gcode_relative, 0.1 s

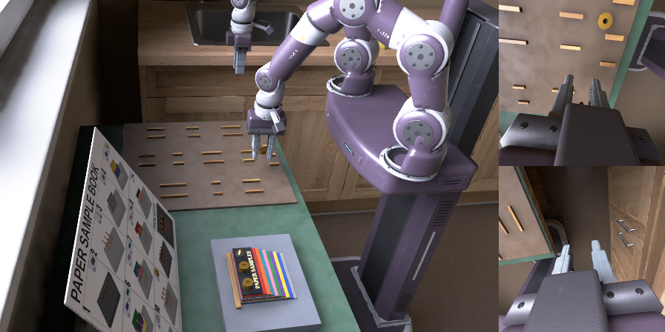R 345 -419 941, 0 1 -100, 0 -100 -1, 32. L 341 -37 865, 1 1 -100, -100 9 -1, 28. Base. Camera 623 941 1555, -20 -79 -59, -98 19 8

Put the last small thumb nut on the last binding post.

T2 G91 G1 X-6.6 Y-21.6 Z-1.9 A-0.2 B-0.2 C2.7 S27.7
